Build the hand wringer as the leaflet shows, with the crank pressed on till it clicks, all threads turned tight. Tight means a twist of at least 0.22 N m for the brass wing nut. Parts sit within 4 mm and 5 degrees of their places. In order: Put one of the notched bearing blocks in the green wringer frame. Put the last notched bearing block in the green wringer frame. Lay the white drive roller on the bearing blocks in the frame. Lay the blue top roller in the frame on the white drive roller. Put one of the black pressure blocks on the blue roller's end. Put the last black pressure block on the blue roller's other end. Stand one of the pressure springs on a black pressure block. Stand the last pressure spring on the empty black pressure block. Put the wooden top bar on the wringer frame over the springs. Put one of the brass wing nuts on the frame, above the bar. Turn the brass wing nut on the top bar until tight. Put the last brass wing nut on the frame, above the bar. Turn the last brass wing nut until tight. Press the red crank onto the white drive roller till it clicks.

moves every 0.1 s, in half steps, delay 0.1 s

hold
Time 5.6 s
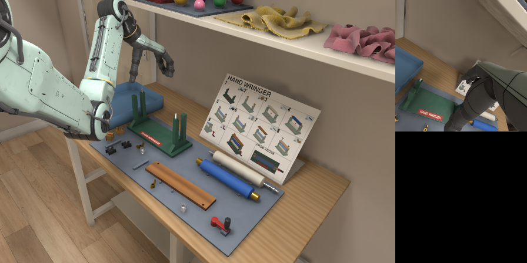C535 R461604487500600500578500563115t519487648i527625649m505626650r484626645e435597395

R503500499
B500500501
hold
R502500501 B500500503
R504500500 B500500504
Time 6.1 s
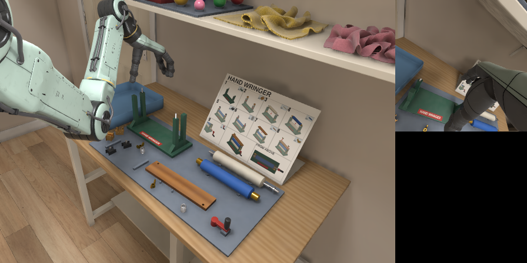C535 R461604487500600500578500563115t519487648i527625649m505626650r484626645e435597395

R504498500500502500500 B499500504
R507500498 B499500505
R510500497 B499500506
R512500496500502500500 B500500507
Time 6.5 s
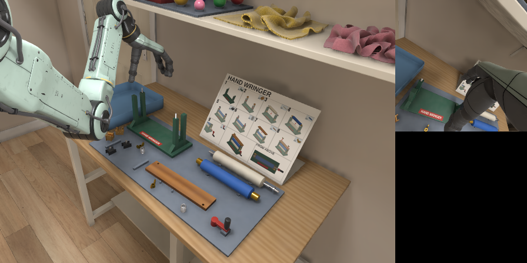C535 R460604487500600500578500563115t519487648i527625649m505626650r484626645e434597395

R516500497 B500500507
R518500496500502500500 B499500507
R518500496500504500500 B499500508
R517498496 B499500509
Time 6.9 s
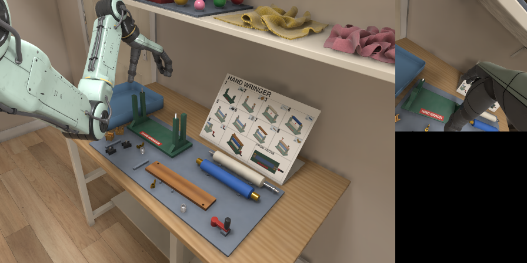C535 R460604487500600500577500564115t519487648i527625649m505626650r484626645e434597395

R518498496500502500500 B499500510
R523500496500504500500 B499500511
R526500495500504500500 B499500512
R527500495500504500500 B499500512
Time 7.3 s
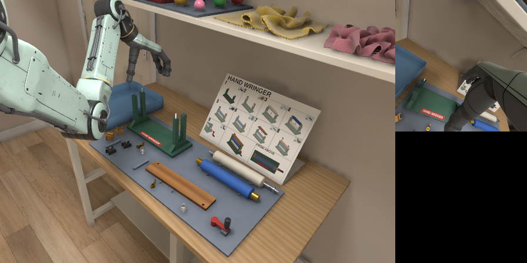C535 R458604487500600500577500564115t519487648i527625649m505626650r484626645e433597396

R530500494500504500500 B499500513
R533500493500506500500 B498500513
R533500493501506498500 B498500514
R533498493501506498500 B499500515
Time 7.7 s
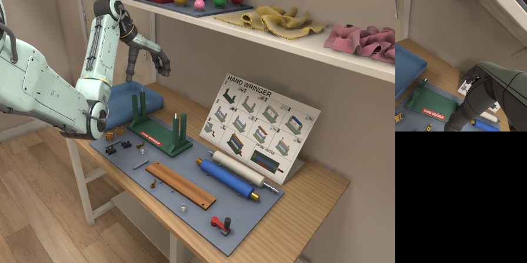C535 R458604488499600500577500564115t519487648i527625649m505626650r484626645e432597396

R535498492500506500500 B499500516
R537500493500506500500 B498500516
R539502493500506500500 B498500516
R541500492500506500500 B498500517
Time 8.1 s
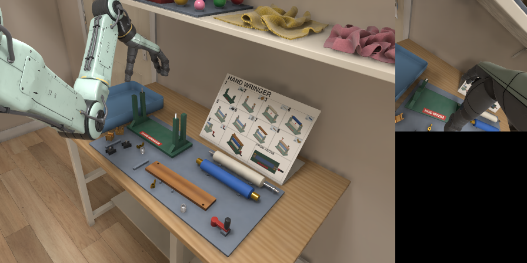C535 R456604488500600500577500564115t519487648i527625649m505626650r484626645e431598396

R541498492500506500500 B498500518
R542500490500506500500 B498500518
R544500491500506500500 B499500519
R546500492500508500500 B498500519
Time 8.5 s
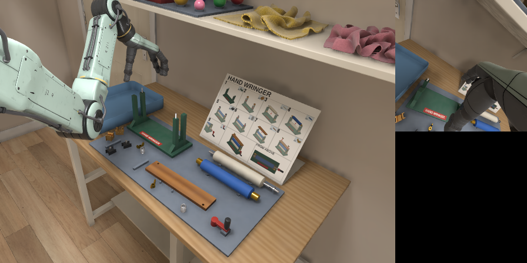C535 R456604488500600500576500565115t519487648i527625649m505626650r484626645e430597396

R546500492500508500500 B498500520
R548500490501508498500 B498500520
R548498490501508498500 B498500521
R551500489498508499500 B498500521
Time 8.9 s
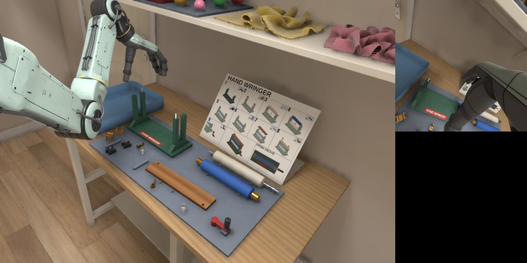C535 R455604488500600500576500565115t519487648i527625649m505626650r484626645e429597396

R553500490500508500500 B498500522
R555500491500508500500 B498500522
R553500490500508500500 B498500522
R555498489500508500500 B498500522
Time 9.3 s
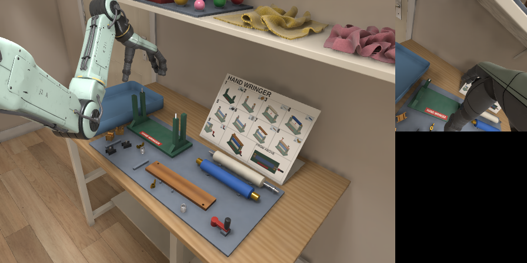C535 R454604489500600500576500566115t519487648i527625649m505626650r484626645e428597396

R557500490500508500500 B497500523
R557500490501510498500 B497500524
R555500489501510498500 B498500524
R558498488500510500500 B498500524
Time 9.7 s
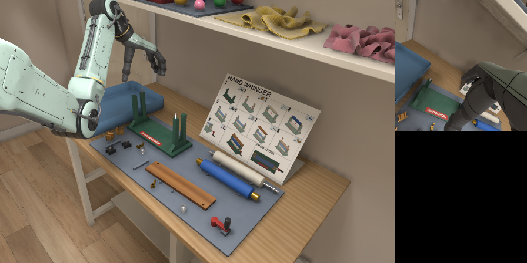C535 R454604489500600500575500566115t519487648i527625649m505626650r484626645e427597396

R562500489500508500500 B497500524
R562500489500508500500 B497500524
R561500487500510500500 B498500524
R560498488501510498500 B498500525
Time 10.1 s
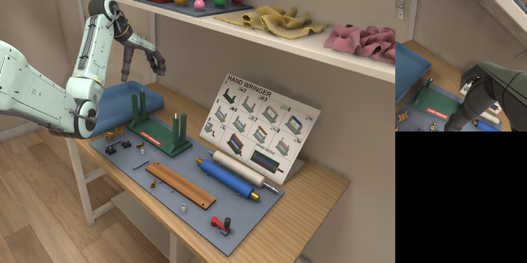C535 R453604489499600500575500566115t519487648i527625649m505626650r484626645e426597396

R562500489499510497500 B498500525
R562500489498510499500 B497500525
R562500489500510500500 B497500525
R563500487500510500500 B497500525
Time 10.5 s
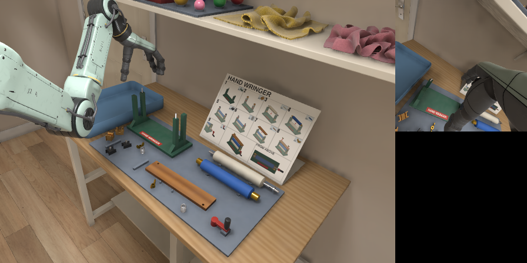C535 R453603489500600500575500566115t519487648i527625649m505626650r484626645e424596396

R563500487500510500500 B498500525
R563500487500510500500 B498500525
R564500490501510498500 B498500525
R564500490501510498500 B497500525
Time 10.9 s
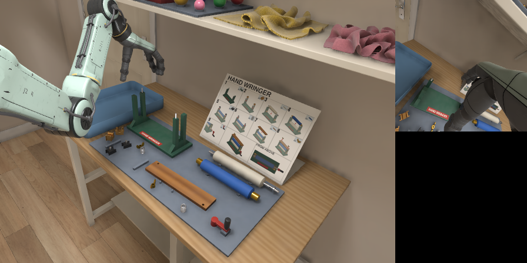C535 R452604489499600500575501566115t519487648i527625649m505626650r484626645e423596396

R563500487500510500500 B497500525
R563498487500510500500 B497500525
R564498488500510500500 B498500525
R562500489501510498500 B498500525
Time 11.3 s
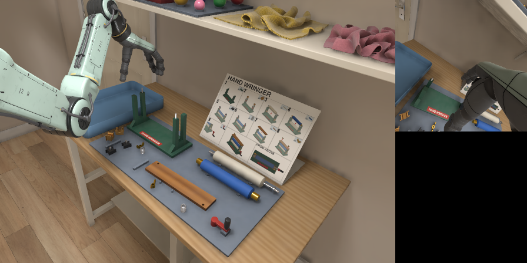C535 R452603489500600500575500566115t519487648i527625649m505626650r484626645e422595396

R562502489501510498500 B498500524
R562502489500510500500 B497500524
R563498487500510500500 B497500524
R561498487500510500500 B498500524
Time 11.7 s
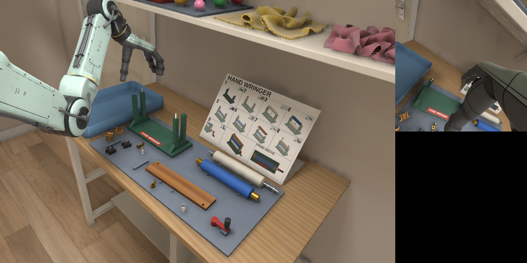C535 R452604489500600500575500566115t519487648i527625649m505626650r484626645e422595395

R560500488500510500500 B498500524
R561500491501508498500 B498500523
R559500490501508498500 B498500523
R560500488500510500500 B498500523
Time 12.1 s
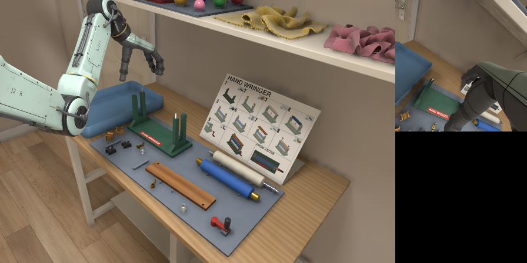C535 R452604489500600500575500567115t519487648i527625649m505626650r484626645e421594395

R558500488500510500500 B497500523
R557500490500508500500 B497500522
R557500490498508499500 B498500521
R555498489499510497500 B498500521
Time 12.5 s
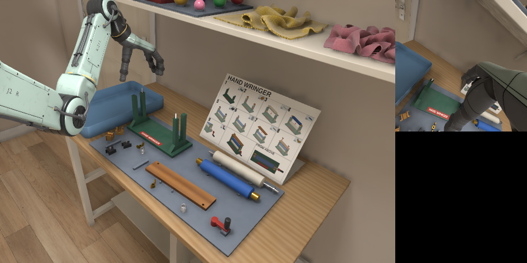C535 R452604489499600500575500567115t519487648i527625649m505626650r484626645e420593394

R555500491501510498500 B498500521
R552500492500508500500 B498500520
R551498489500508500500 B498500520
R553498490500508500500 B498500520
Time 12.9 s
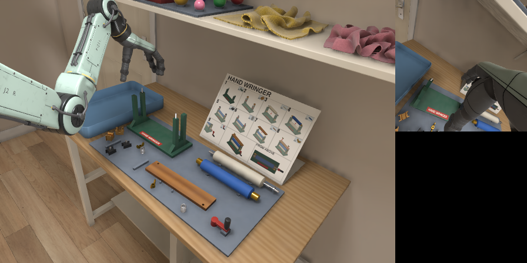C535 R452604489500600500575500566115t519487648i527625649m505626650r484626645e420592394

R550500491500508500500 B498500519
R548500490500508500500 B498500518
R548502490501508498500 B498500518
R546500492501508498500 B498500517
